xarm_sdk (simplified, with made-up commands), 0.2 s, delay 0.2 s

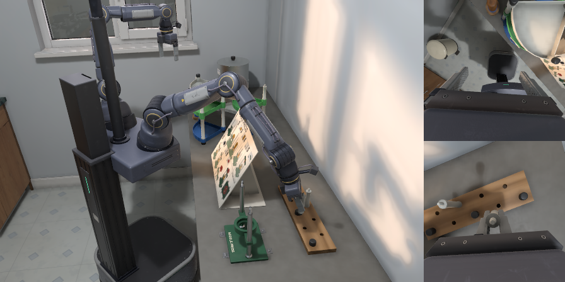R 211 -801 110, 21 -30 -93, -82 -57 0, 17. L 415 162 444, 0 0 -100, 0 -100 0, 110. Base. Camera -686 -1272 936, 61 62 -49, 70 -71 -3
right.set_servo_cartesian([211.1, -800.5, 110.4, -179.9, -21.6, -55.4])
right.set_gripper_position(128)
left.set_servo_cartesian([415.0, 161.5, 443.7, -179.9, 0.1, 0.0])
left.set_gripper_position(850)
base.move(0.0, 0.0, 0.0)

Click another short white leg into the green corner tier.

right.set_servo_cartesian([228.2, -728.9, 178.3, -180.1, -20.4, -47.2])
right.set_gripper_position(0)
left.set_servo_cartesian([415.1, 161.8, 443.7, -180.0, 0.1, 0.0])
base.move(0.1, 0.0, 0.0)
